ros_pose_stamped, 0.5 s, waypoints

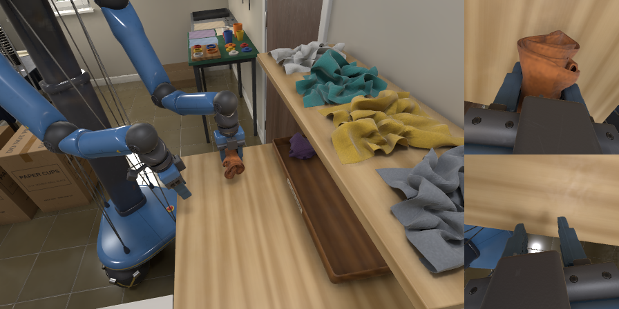R 561 50 104, 8 25 -97, 95 -31 0, 44. L 553 262 72, 4 -3 -100, -50 -86 0, 49. Base. Camera 1068 -172 668, -58 49 -65, 69 71 -8
right_pose: {position: {x: 0.5611, y: 0.0504, z: 0.1040}, orientation: {x: -0.801, y: -0.583, z: -0.105, w: 0.080}}
right_gripper: {position: 0.0437}
left_pose: {position: {x: 0.5532, y: 0.2622, z: 0.0718}, orientation: {x: 0.965, y: -0.260, z: 0.023, w: 0.008}}
left_gripper: {position: 0.0487}
base: {forward: 0.0000, left: 0.0000, turn_left: 0.000}

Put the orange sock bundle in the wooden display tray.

right_pose: {position: {x: 0.5614, y: 0.0503, z: 0.1041}, orientation: {x: -0.801, y: -0.583, z: -0.105, w: 0.080}}
left_pose: {position: {x: 0.5534, y: 0.2621, z: 0.0717}, orientation: {x: 0.966, y: -0.259, z: 0.023, w: 0.008}}
left_gripper: {position: 0.0485}
base: {forward: 0.0073, left: -0.0106, turn_left: 0.030}
